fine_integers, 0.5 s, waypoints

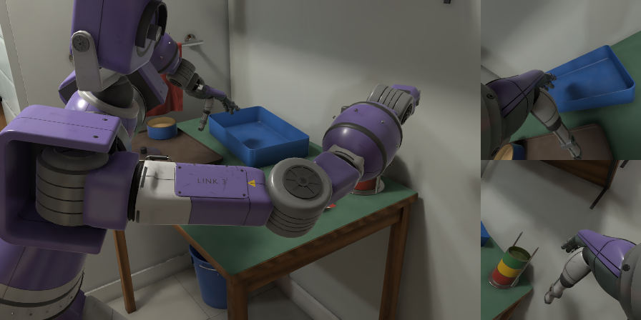R 673 198 1065, 30 49 -82, 43 70 57, 96, tips 15 -12 123, 21 106 124, 4 106 125, -13 107 122. L 275 678 905, 9 7 -99, -72 -69 -11, 96, tips 17 31 114, 24 -130 110, 4 -120 123, -13 -118 117. Base. Camera 275 -794 1461, 4 90 -43, 100 -6 -2
67312,19807,106511,7734,27471,8589,9600,1495,-1206,12306,2110,10567,12423,395,10635,12531,-1254,10671,12162,27522,67789,90469,-27989,11911,-907,9600,1724,3136,11375,2430,-13038,11041,411,-12034,12298,-1350,-11788,11749,0,0,0

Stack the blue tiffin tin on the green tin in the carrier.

67334,19814,106502,7737,27472,8580,9600,1492,-1200,12307,2112,10562,12425,393,10631,12533,-1256,10666,12164,13141,81219,88166,-28567,10051,-615,9600,1793,3171,11378,2424,-13015,11109,377,-12048,12280,-1430,-11836,11771,-10,15,1
